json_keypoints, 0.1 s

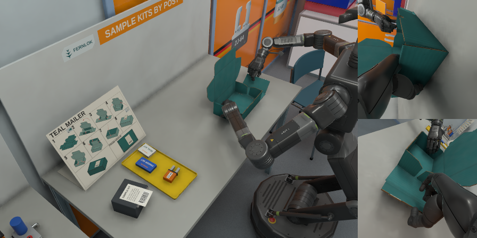R 486 -224 54, 1 9 -100, 1 100 9, 27, tips 17 19 106, 16 78 108, 6 44 74, -10 40 66, -21 39 60. L 497 140 21, 56 -11 -82, 5 99 -9, 4, tips 12 -35 124, 19 -53 123, 5 -54 123, -12 -54 121, -27 -56 109. Base. Camera -64 1311 1125, 45 -60 -66, -81 -58 -2
{"right": {"points": [484.7, -235.1, 173.7, 485.6, -247.3, 52.1, 486.1, -200.9, 56.4], "thumb": [17.1, 19.1, 105.5], "index": [15.9, 77.8, 108.0], "middle": [6.3, 43.6, 74.1], "ring": [-9.7, 40.3, 65.8], "little": [-21.2, 39.2, 59.6]}, "left": {"points": [429.6, 152.8, 119.9, 497.7, 151.7, 20.4, 496.5, 128.3, 22.6], "thumb": [12.3, -34.5, 123.8], "index": [19.5, -52.6, 123.2], "middle": [5.0, -53.5, 123.5], "ring": [-12.0, -54.3, 121.2], "little": [-27.4, -55.6, 109.2]}, "base": [0.0, 0.0, 0.000]}

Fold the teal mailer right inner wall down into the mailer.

{"right": {"points": [484.5, -210.0, 187.5, 484.5, -216.6, 66.2, 484.4, -178.3, 70.2], "thumb": [13.3, 25.8, 100.3], "index": [16.0, 77.7, 108.0], "middle": [6.3, 43.6, 74.2], "ring": [-9.7, 40.3, 65.9], "little": [-21.0, 39.2, 59.6]}, "left": {"points": [425.7, 147.9, 108.3, 495.7, 143.5, 10.4, 494.4, 123.6, 12.4], "thumb": [20.5, -76.5, 100.6], "index": [19.8, -38.3, 115.7], "middle": [5.0, -46.0, 119.1], "ring": [-12.1, -50.8, 119.5], "little": [-26.7, -53.5, 108.4]}, "base": [-0.1, 0.3, 0.002]}
